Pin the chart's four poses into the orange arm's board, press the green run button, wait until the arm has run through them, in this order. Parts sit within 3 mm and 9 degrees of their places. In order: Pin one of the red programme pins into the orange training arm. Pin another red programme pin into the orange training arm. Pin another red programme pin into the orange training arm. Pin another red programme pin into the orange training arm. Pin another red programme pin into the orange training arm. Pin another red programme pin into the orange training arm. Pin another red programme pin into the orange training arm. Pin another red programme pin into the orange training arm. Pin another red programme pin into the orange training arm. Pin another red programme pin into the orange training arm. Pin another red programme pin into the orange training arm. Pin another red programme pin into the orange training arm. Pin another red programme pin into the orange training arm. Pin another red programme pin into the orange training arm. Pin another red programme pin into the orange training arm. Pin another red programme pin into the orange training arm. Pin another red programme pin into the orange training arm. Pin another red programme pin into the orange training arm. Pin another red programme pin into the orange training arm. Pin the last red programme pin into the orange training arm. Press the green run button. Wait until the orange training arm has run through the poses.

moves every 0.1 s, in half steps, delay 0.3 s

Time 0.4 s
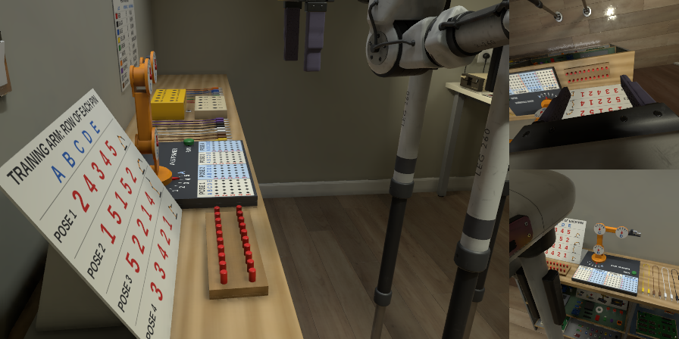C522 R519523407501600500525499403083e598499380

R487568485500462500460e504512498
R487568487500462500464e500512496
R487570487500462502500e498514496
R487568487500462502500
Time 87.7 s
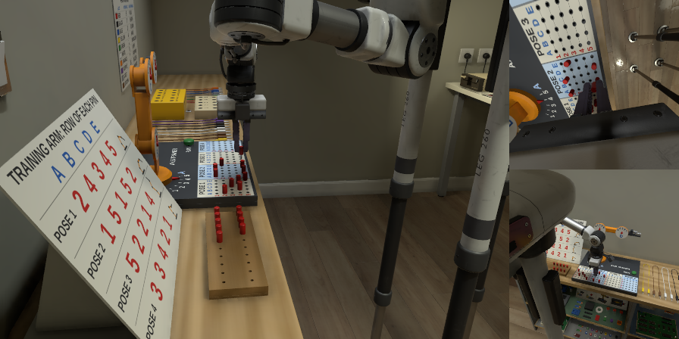C522 R494587500500600500599500513010e498503413

R501536512
R500526502
R500510500
hold
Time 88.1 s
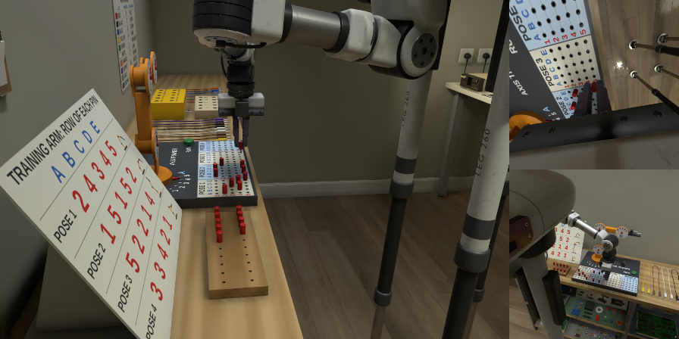C522 R493590514500600500599500513010e490506427

hold
R500502498
R500506498
R500512498
R500516498
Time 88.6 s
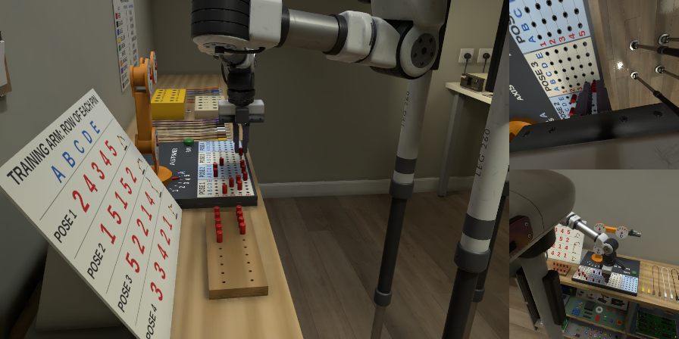C522 R493593515500600500599500513010e489508428

R500518500
R500520500
R502514500
hold
